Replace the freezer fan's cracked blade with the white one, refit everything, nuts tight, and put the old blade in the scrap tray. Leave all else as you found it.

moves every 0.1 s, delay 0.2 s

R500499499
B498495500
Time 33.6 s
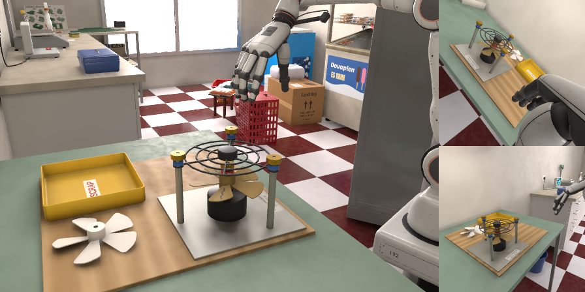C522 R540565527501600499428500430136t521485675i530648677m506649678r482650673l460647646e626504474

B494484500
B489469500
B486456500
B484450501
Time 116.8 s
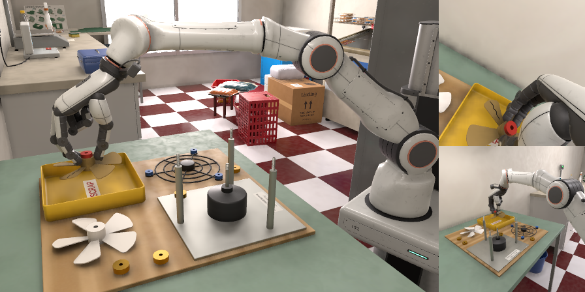C522 R428586457502600500403502475024t521543676i533588678m509589678r485561579l468560572e561531478

hold
R501498500500500501500
Ri499493498
Rt502515496i499494498
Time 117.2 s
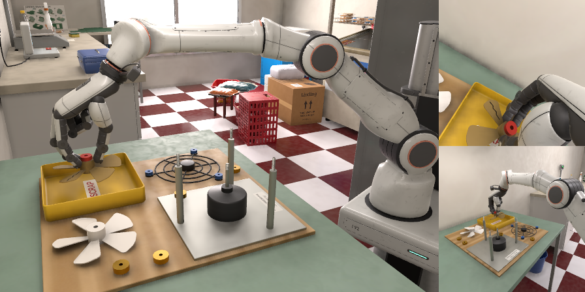C522 R428587457501600500403501475024t521543676i534587678m509589678r485561579l468560572e561531478

Rt502514496m499493497
hold
R502498500t501514496
R503498499t501515496i499493498m500492497
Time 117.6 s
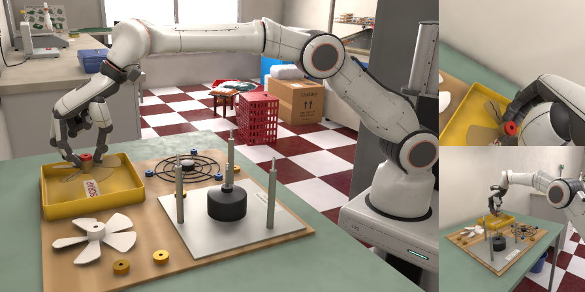C522 R428587457501600500403501475024t522543676i534588678m509589678r485561579l468560572e562531478

Rt501517496
Rt502517495i498492497
hold
hold
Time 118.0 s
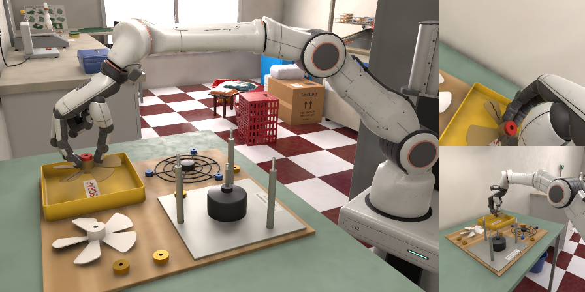C522 R428587457500600500403501474024t521543676i534588678m509589678r485561579l468560572e562530478

R501504501t501514496i499493498m500493497
R502511501t501516496m500492497
R502520501
R502524500t502517495i499492497m499491496
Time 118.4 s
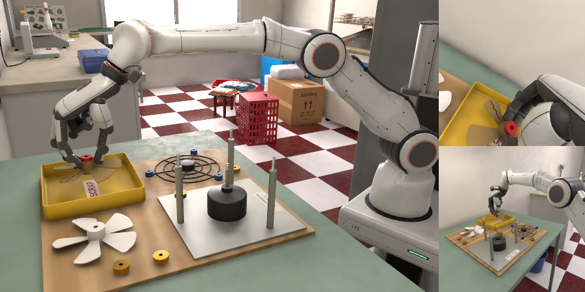C522 R428588457501600501403501474024t521543676i534588678m509589678r485561579l468560572e562530478

R502520500499501500500
R502512500t501513497i499494499m500493498
R502504501t500504499i499498500m500498500
R502501500t500499500i500501500m501501500
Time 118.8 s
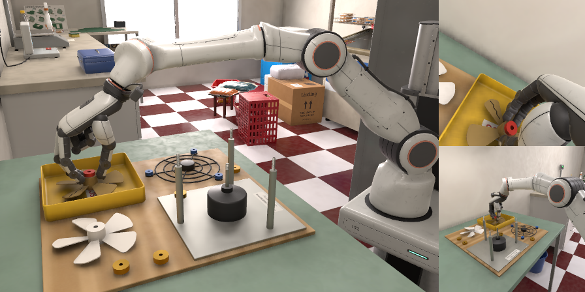C522 R429598457501600500403501475024t522543676i534587677m509589677r485561579l468560572e563530478

Rt500499500i500501500m500501500
R501499500t500499500i500502500m500502500
Rt500498500i500503500m500502500
Rt500497500i500503500m500503500
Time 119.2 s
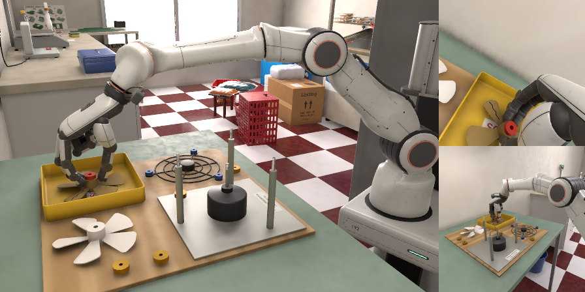C522 R429599457501600500403501475028t521541676i534589678m509591678r485561579l468560572e563529478

hold
Rt500499500i500503500m500502500r500497504l501498505
R502495500t500499500i500504500m500503500r501496506l501498504
R502489500r500499507l501497508
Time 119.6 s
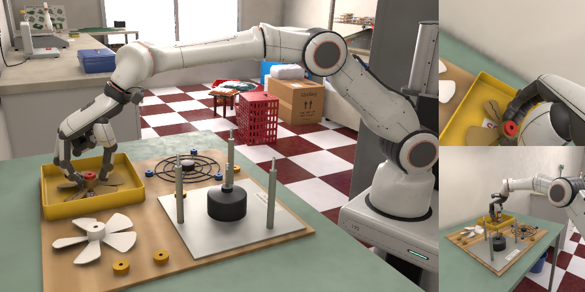C522 R429599457501600500403501475034t521538676i534592678m509594678r486561579l468559572e563529479

R502483497500499501500r500499504l500499505
R503482493r500500503l500500504
R508485482500498500500r500500503l501500502
R513488468500497500500r500500503l501500502
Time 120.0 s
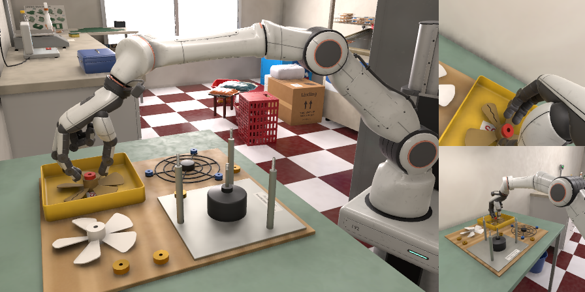C522 R429594457500600499403500475038t521537676i534596678m509596678r486558587l469556580e563529478

R518491454500496500500r500500503l501500502
R522492445500495500500r500500503l500500502
R524494441501494500500r500500503
R524495439500494500500r500499502l501499501
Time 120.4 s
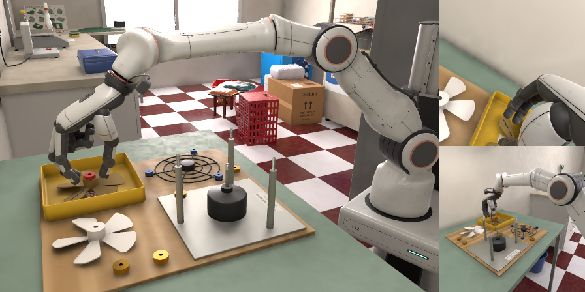C522 R434590441500600499405500470038t521537676i534596678m509596678r486558591l469556583e566526474

R522500444500495499500l501499501
R519505452500496499500
R514509464499496500500
R508512481499496500500
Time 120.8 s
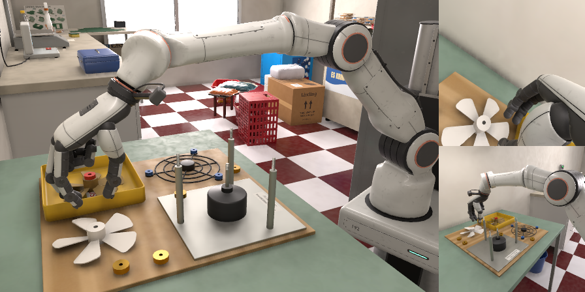C522 R444589416501600501407501462038t521537676i534596678m509596678r486557593l470555584e571524466

R503510493
hold
hold
hold
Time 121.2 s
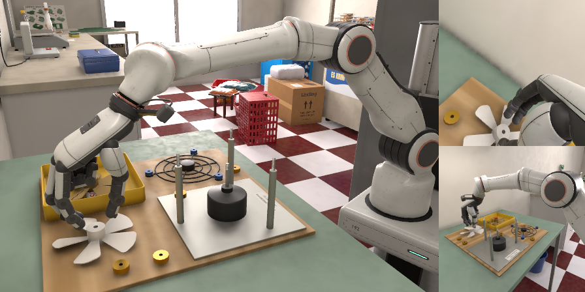C522 R446594408501600501409501459038t521537676i534596678m509596678r486557593l470555585e571525462

hold
hold
R501500501
hold
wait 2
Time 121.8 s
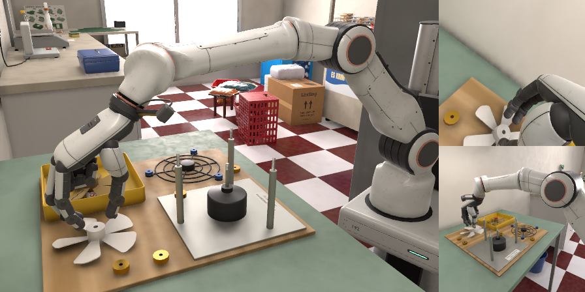C522 R446594408501600500409501459038t521537676i534596678m509596678r486557593l470555585e571525462

R501504501
R501510501
R501513500
R501511500t500502500i500497500m500496500
R501506500t500504500i500495500m500494500
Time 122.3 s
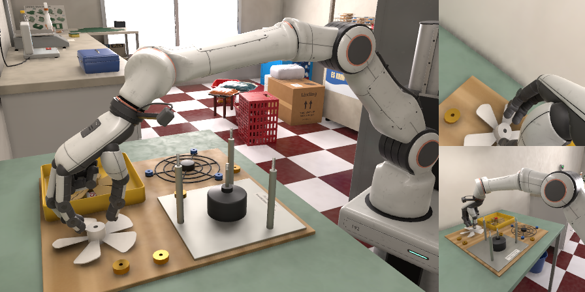C522 R446596408501600500409501459038t521537676i534596678m509596678r486557593l470555585e571525462

R501502501t500504500i500494500m500494500
Rt500504500i500494500m500495500
Rt500504500
R501499500t501506498i499497499m500496498
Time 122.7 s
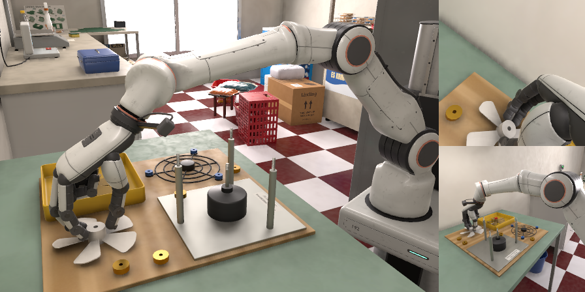C522 R446600408501600500409501459029t521541676i534592678m509591678r486557593l470555585e571525462

Rt502521494i498491497m499490496r500501497l500501497
Rt503531489i497485495m499485493r500500496l501500496
R501498500t503528491i498486495m499487494r500500496l501501496
R501492500t502527491i498485495m499486494r500500496l501501496
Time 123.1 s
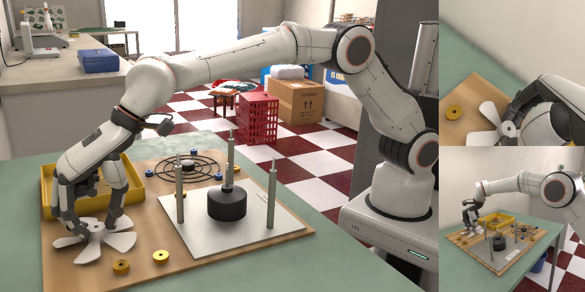C522 R446600408501600500409501459025t521543676i534589678m509589678r486557593l470556584e571525462

R501484501t502526492m499487495r500500496
R502470501t502525492i498487496m500488495r500501496l500501497
R503458502t502524492r500501496l500501497
R507450503t502523493i498488496m500489496r499501496l500501497
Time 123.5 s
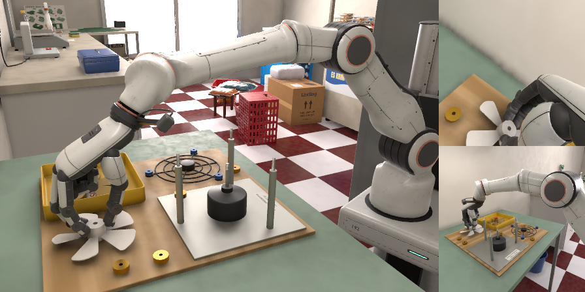C522 R446597408501600500409501459023t521543676i534589678m508588677r486557587l470557578e571525462

R510450504m499490496r499501496l500501497
R514453505t501522493l500501497
R518459507t501521494i498489497m500490496r500502498
R522465508r500502498
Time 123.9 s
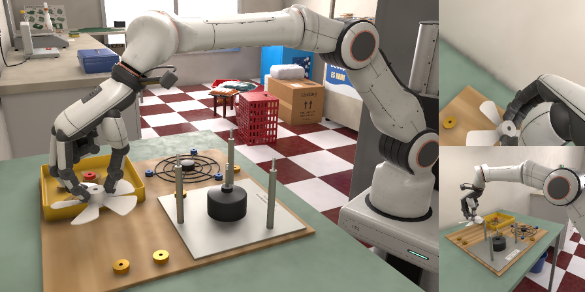C522 R448578409500600500409500459024t521543676i533589678m509588678r486558582l469558575e574522463

R525472510
R529478511t501520494r499502499
R534483513
R542487516
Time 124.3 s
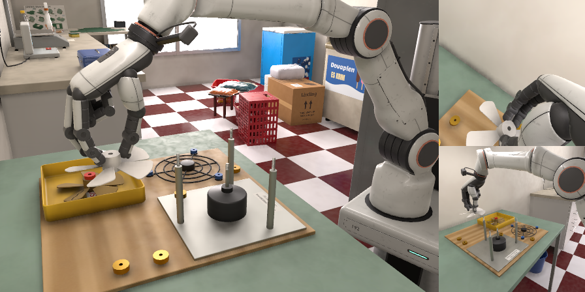C522 R457563412500600500409500459024t521543676i533589678m509588678r486560580l469559573e581516466

R548489519t501519495i499490497m499491497
R554490521
R557491522
R554494521t501518495
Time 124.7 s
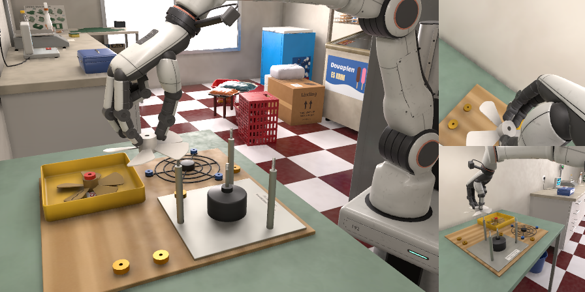C522 R474557418500600500409500459024t521543676i533589678m509588678r485561580l469559573e599506473

R548499519
R540506516t501517495i499491497m500492496
R533513513m500492497
R524522509t501516496
